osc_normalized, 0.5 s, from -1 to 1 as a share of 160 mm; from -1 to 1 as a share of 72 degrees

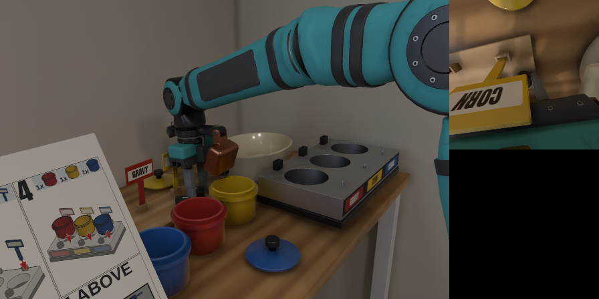R 606 -425 30, -6 2 -100, -38 -93 0, 30. Camera 323 288 380, 27 -91 -31, -96 -27 -4

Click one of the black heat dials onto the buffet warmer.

[-0.174, -0.057, 0.358, 0.001, 0.001, 0.156, 0.66]
